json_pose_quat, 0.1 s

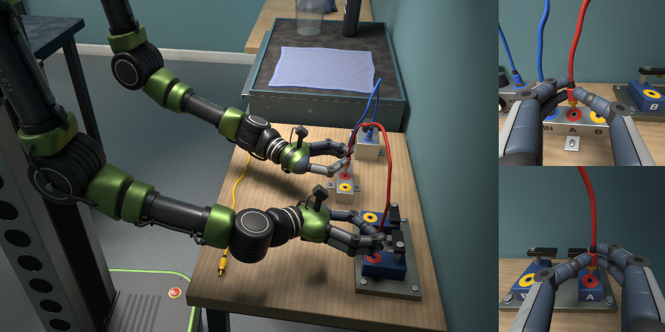R 686 -234 105, 99 -11 -8, -10 -99 11, 4, tips 0 6 138, 12 26 147, -12 27 147. L 664 3 89, 100 -3 -8, -4 -99 -11, 4, tips 0 -4 138, 12 -25 147, -12 -26 147. Base. Camera 491 -807 688, -5 79 -61, 100 6 -1
{"right": {"position": [0.686, -0.234, 0.105], "rotation": [0.075, 0.735, 0.002, 0.674], "gripper": 0.004, "thumb": [0.000, 0.006, 0.138], "index": [0.012, 0.026, 0.147], "middle": [-0.012, 0.027, 0.147]}, "left": {"position": [0.664, 0.003, 0.089], "rotation": [0.029, -0.732, 0.051, -0.678], "gripper": 0.004, "thumb": [0.000, -0.004, 0.138], "index": [0.012, -0.025, 0.147], "middle": [-0.012, -0.026, 0.147]}, "base": [0.000, 0.000, 0.000]}

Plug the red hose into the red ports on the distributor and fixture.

{"right": {"position": [0.686, -0.235, 0.105], "gripper": 0.000, "thumb": [0.000, 0.027, 0.121], "index": [0.012, -0.008, 0.132], "middle": [-0.012, -0.009, 0.132]}, "left": {"position": [0.664, 0.004, 0.086], "rotation": [0.032, -0.733, 0.048, -0.678], "gripper": 0.000, "thumb": [0.000, -0.026, 0.122], "index": [0.012, 0.007, 0.132], "middle": [-0.012, 0.009, 0.132]}}
